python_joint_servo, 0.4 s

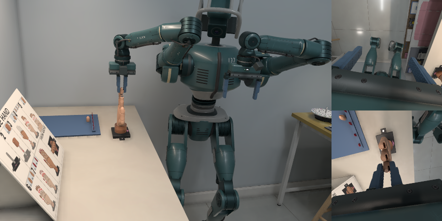R joints 125 -15 85 140 57 73 47, 159 -424 222, -1 0 -100, -20 98 0, 16. L joints 116 25 -88 109 -63 94 -94, 349 45 280, 0 0 -100, 0 -100 0, 110. Torso joints 353. Base. Camera 1390 -327 586, -94 8 -34, 6 100 7
right.servo_j([2.177, -0.265, 1.485, 2.443, 0.987, 1.278, 0.819])
right.gripper.move(0.016)
left.servo_j([2.029, 0.434, -1.534, 1.904, -1.102, 1.646, -1.645])
left.gripper.move(0.110)
torso.move(0.353)
base.move(0.000, 0.000, 0.000)

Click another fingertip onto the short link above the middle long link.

right.servo_j([2.165, -0.252, 1.508, 2.451, 1.015, 1.264, 0.808])
right.gripper.move(0.000)
left.servo_j([2.029, 0.428, -1.534, 1.898, -1.101, 1.648, -1.645])
